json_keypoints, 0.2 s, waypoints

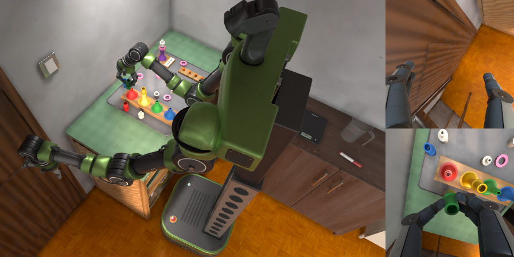R 617 -228 188, 1 0 -100, -95 -33 -1, 17, tips 0 -16 145, 12 19 147, -12 18 147. L 707 354 145, 47 10 -88, -86 -18 -48, 126, tips 0 75 145, 12 -74 147, -12 -74 147. Base. Camera 4 596 1325, 14 -53 -84, -92 -39 9
{"right": {"points": [615.1, -227.8, 307.9, 634.3, -222.2, 188.2, 599.0, -234.4, 187.7], "thumb": [0.0, -16.2, 145.2], "index": [11.5, 18.6, 146.9], "middle": [-11.5, 17.9, 147.3]}, "left": {"points": [650.4, 342.4, 250.0, 644.0, 341.2, 109.7, 769.4, 367.7, 179.9], "thumb": [0.0, 75.2, 145.4], "index": [11.5, -74.1, 146.5], "middle": [-11.5, -74.1, 146.5]}, "base": [0.0, 0.0, 0.000]}

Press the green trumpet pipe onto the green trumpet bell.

{"right": {"points": [552.4, -237.3, 320.5, 563.2, -233.9, 200.5, 541.9, -241.3, 200.5], "thumb": [0.0, -11.5, 143.5], "index": [11.5, 14.2, 145.3], "middle": [-11.5, 12.2, 145.1]}, "left": {"points": [650.2, 342.1, 250.1, 644.0, 341.1, 109.7, 769.3, 367.5, 180.0]}, "base": [0.1, -0.1, 0.000]}
